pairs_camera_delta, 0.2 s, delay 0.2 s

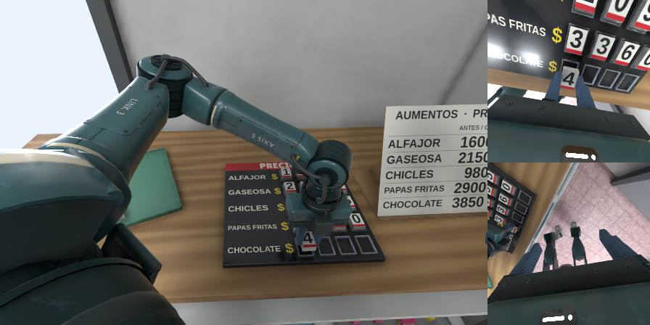R 335 108 238, 0 76 64, 76 42 -49, 110. L 139 162 507, 1 77 64, 100 -4 2, 27. Base. Head 40 40. Camera 509, 0 -76 -64

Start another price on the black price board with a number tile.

R: position x=+0 y=+0 z=+0 | L: position x=-2 y=+2 z=+5 rotation rx=+0.0 ry=+0.2 rz=+0.0 grip=-27 | base forward=+0 left=+0 turn_left=+0.0
